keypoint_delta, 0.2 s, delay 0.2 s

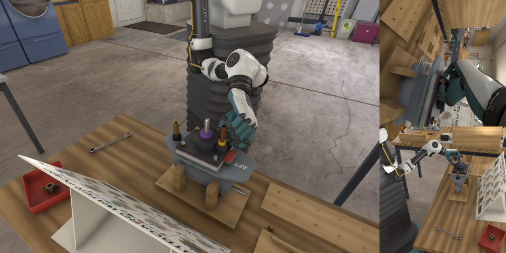R 96 366 408, -60 70 -40, 56 0 -83, 8, tips 17 30 106, 18 62 108, 7 44 70, -10 40 62, -21 39 56. Base. Camera 562, 1 61 79, 100 -1 0

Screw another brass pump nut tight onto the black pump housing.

R477499522537500446560500457t501501500i500501500m500500503r500500502l500500502 B500500500
